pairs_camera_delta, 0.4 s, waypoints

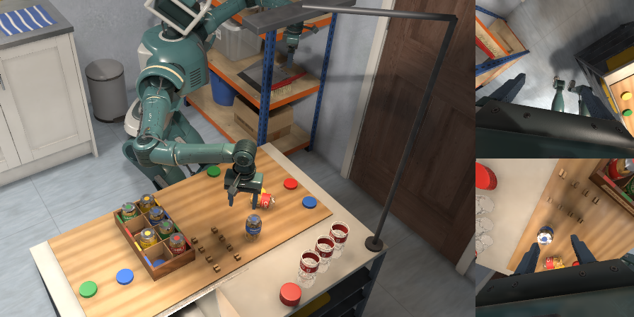R 16 140 1500, -2 75 66, -99 -13 11, 61. L 227 -428 2048, -3 75 67, -19 65 -74, 110. Base. Camera 1292, 4 -74 -67

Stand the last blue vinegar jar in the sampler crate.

R: position x=+40 y=+26 z=+47 rotation rx=+0.0 ry=-0.1 rz=+0.2 grip=+11 | L: position x=+0 y=+0 z=+0 | base forward=+0 left=+0 turn_left=+0.0
